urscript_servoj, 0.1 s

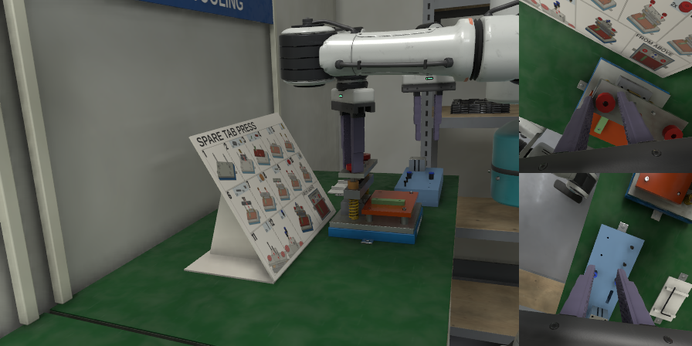R joints 101 71 -90 124 -82 96 -61, 360 -301 177, 0 0 -100, 91 42 0, 34. L joints 92 19 -85 99 93 -95 -51, 419 31 159, 0 0 -100, 74 -67 0, 39. Torso joints 335. Base. Camera -11 934 370, 59 -78 -22, -80 -60 -6
servoj([1.7558, 1.2433, -1.5779, 2.1697, -1.4258, 1.6769, -1.0658]) # right
rq_move(187) # right
servoj([1.6020, 0.3293, -1.4873, 1.7296, 1.6162, -1.6567, -0.8977]) # left
rq_move(178) # left
set_torso([0.335])
set_base([0.000, 0.000, 0.0000])

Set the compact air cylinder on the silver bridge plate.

servoj([1.6080, 0.3286, -1.4817, 1.7283, 1.6228, -1.6633, -0.8953]) # left
set_base([0.000, 0.000, -0.0002])
